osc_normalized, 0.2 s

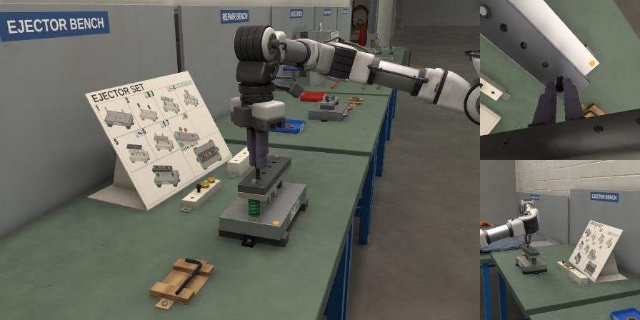R 588 443 156, -1 -1 -100, -94 33 1, 12. Base. Camera 158 1130 435, 54 -78 -32, -83 -56 -2

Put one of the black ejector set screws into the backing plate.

[0.001, -0.002, -0.034, 0.000, 0.000, 0.000, 1.00, 0.000, 0.000, 0.000]
